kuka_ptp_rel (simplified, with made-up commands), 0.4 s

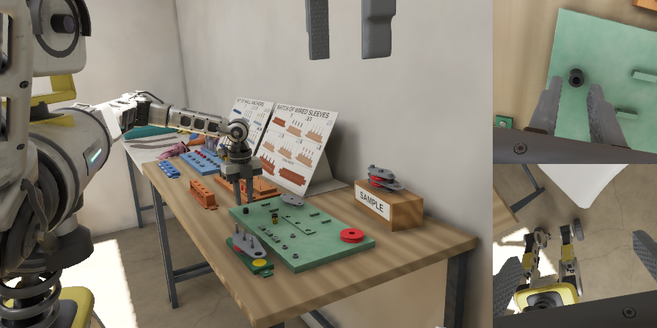R joints -23 147 49 78 -41 107 -148, 398 -243 1310, 0 0 -100, 0 -100 0, 110. L joints 102 79 -118 95 -89 74 -62, 396 459 902, 0 0 -100, 97 23 0, 26. Torso joints 433. Base. Camera 244 -584 1308, 15 95 -27, 98 -18 -9

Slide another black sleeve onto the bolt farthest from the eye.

R: PTP_REL {A1 0.04, A2 -0.04, A3 0.00, A4 0.05, A5 0.00, A6 0.00, A7 0.01}
L: PTP_REL {A1 -2.82, A2 -1.15, A3 -0.73, A4 -1.52, A5 -0.12, A6 -3.49, A7 -0.29}
